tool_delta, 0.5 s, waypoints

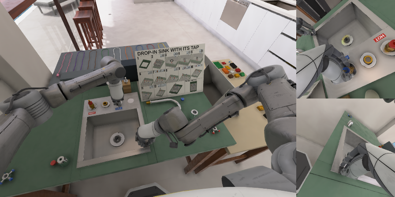R -11 626 239, 0 100 0, -100 0 0, 4, tips 17 40 135, 26 61 136, 7 61 135, -11 44 71. L -188 604 500, -10 91 41, -26 -42 87, 21, tips 15 -32 134, 26 -67 135, 6 -71 136, -11 -45 61. Base. Head -12 50. Camera 1497, 0 77 64, 100 0 0

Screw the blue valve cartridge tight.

R500499505500500500504t499497501i500500500m500500500r500500500 L502501501500469571485t502479493i499507498m500511496r499498499 B500500500 E499499
